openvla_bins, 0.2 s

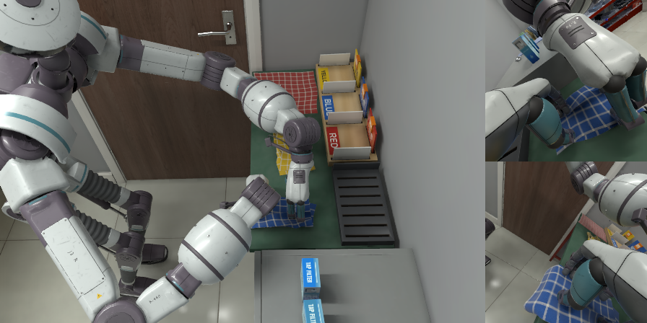R 47 139 1299, 9 62 78, 4 -79 62, 36, tips 21 30 153, 30 86 155, 6 87 154. L 164 143 1285, 9 61 79, 4 -79 61, 37, tips 21 -29 153, 30 -85 154, 6 -86 154. Base. Camera 1125, -8 -62 -78

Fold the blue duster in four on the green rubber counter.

128 127 127 128 128 128 79 128 128 128 128 128 128 128 128 128 127 128 128 128 128 128 89 128 130 129 128 125 129 128 125 128 128 128 128
